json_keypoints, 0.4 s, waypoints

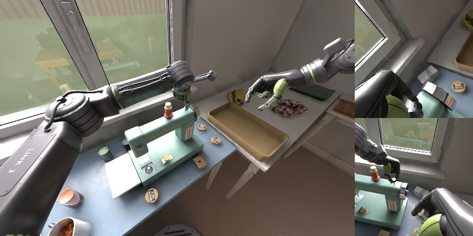R 424 -321 382, -18 48 -86, 94 34 0, 23, tips 15 21 124, 15 74 126, 6 43 74, -10 40 66, -21 39 60. L 566 -108 285, -1 -13 -99, -100 3 1, 3, tips 15 -34 124, 16 -60 125, 7 -45 63, -10 -43 56, -22 -42 51. Base. Camera 106 -13 634, 73 -8 -68, -11 -99 0
{"right": {"points": [444.6, -377.9, 485.4, 403.4, -327.9, 382.1, 443.6, -313.5, 381.9], "thumb": [15.2, 20.8, 124.5], "index": [15.1, 73.6, 125.6], "middle": [6.0, 43.4, 73.8], "ring": [-9.8, 40.1, 66.0], "little": [-21.4, 38.8, 59.6]}, "left": {"points": [567.0, -92.6, 404.0, 554.2, -107.3, 285.1, 577.6, -108.1, 284.9], "thumb": [14.7, -33.7, 124.2], "index": [15.6, -59.7, 125.1], "middle": [6.8, -44.6, 62.9], "ring": [-9.8, -42.9, 55.8], "little": [-21.9, -42.2, 50.9]}, "base": [0.0, 0.0, 0.000]}

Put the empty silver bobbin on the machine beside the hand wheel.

{"right": {"points": [444.6, -377.5, 485.7, 403.6, -327.9, 382.1, 443.8, -313.4, 382.0], "thumb": [15.1, 20.5, 124.5], "index": [14.9, 73.8, 125.6], "middle": [5.8, 43.8, 73.7], "ring": [-9.8, 41.0, 65.4], "little": [-21.2, 38.8, 59.6]}, "left": {"points": [567.5, -91.6, 403.1, 556.4, -106.5, 284.1, 576.4, -107.1, 284.0], "thumb": [15.8, -41.9, 121.7], "index": [16.5, -51.8, 122.8], "middle": [6.8, -44.6, 62.8], "ring": [-9.9, -42.2, 56.0], "little": [-21.4, -41.8, 51.0]}, "base": [0.2, -0.4, 0.000]}
